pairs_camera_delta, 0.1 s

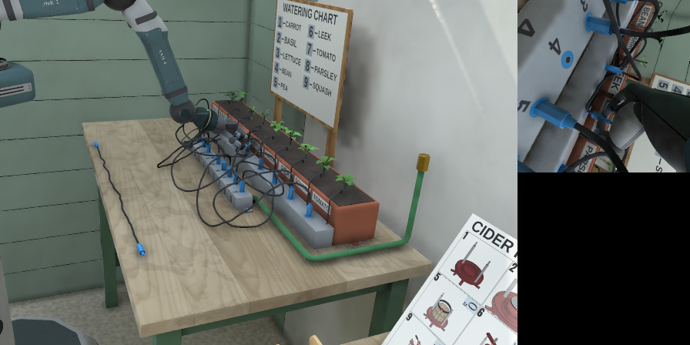R -25 -78 1516, 79 61 -7, 32 -32 89, 2, tips 19 35 106, 18 59 107, 6 45 63. Base. Camera 1427, 6 -92 -39

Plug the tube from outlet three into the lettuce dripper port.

position x=-7 y=-2 z=+4 rotation rx=+0.0 ry=-0.3 rz=-0.1 grip=-2 thumb thumb_x=+1 thumb_y=+5 thumb_z=-2 index index_x=+1 index_y=-5 index_z=-3 middle middle_x=+0 middle_y=+0 middle_z=+0 | base forward=+0 left=+0 turn_left=+0.0
